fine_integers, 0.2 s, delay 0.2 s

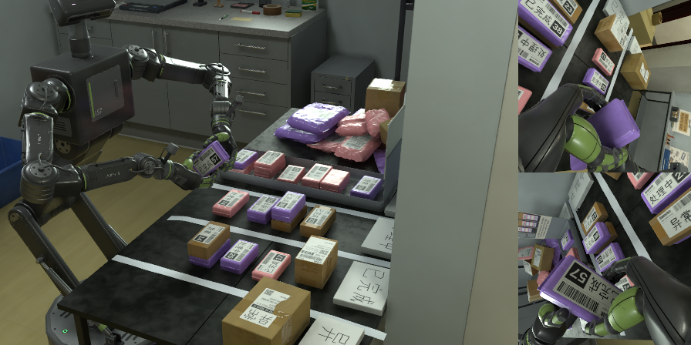R 456 3 215, 0 100 -3, 70 -2 -71, 62, tips 15 4 126, 24 80 125, 7 80 125, -10 40 59, -21 40 53. L 485 15 250, 2 -100 0, -71 -1 70, 67, tips 15 -6 125, 23 -88 125, 6 -87 125, -10 -42 56, -22 -42 51. Base. Camera 1412 -1485 1073, -41 79 -45, 89 45 -2
45557,333,21494,-15078,-6167,-5989,6185,1546,358,12610,2386,8046,12542,672,8042,12501,-962,3998,5883,-2121,3960,5349,48542,1530,24985,14879,-6041,6323,6650,1473,-608,12456,2315,-8768,12538,578,-8748,12532,-988,-4179,5612,-2185,-4182,5073,0,0,0

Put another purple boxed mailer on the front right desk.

45579,-666,21555,-15079,-6199,-6015,4688,1638,2945,12533,2253,6360,12269,613,6352,12027,-964,4100,5725,-2129,4091,5152,48395,5885,24914,14910,-6079,6322,8957,1467,585,12394,2322,-9898,12520,580,-9875,12500,-986,-4105,6179,-2137,-3970,5531,3,-4,1
